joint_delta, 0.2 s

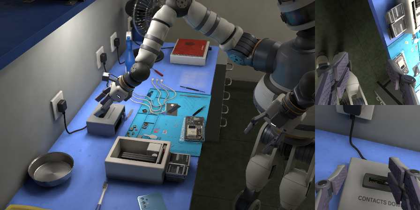R joints 153 39 -10 102 64 40 111, 426 -565 874, 35 -62 -70, -77 -61 15, 66. L joints 157 27 42 118 -27 -38 49, 330 35 970, 5 -47 -88, 7 -88 47, 60. Torso joints 437. Camera 1120 366 1576, -63 -58 -52, -67 74 -1

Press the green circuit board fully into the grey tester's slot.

R499500500501497502502500 L500500500500500500500500
